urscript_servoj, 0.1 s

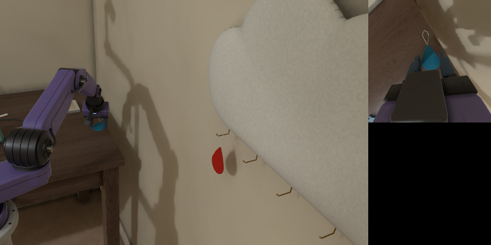R joints -16 -44 79 48 5 27 -9, 420 577 61, 17 39 -90, 92 -40 0, 47. Camera 106 -676 847, 43 75 -51, 89 -45 8
servoj([-0.2856, -0.7755, 1.3808, 0.8431, 0.0847, 0.4779, -0.1647])
rq_move(127)

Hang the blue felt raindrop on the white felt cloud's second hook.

servoj([-0.1742, -0.8879, 1.2938, 1.0101, 0.0648, 0.3760, -0.1610])
rq_move(134)
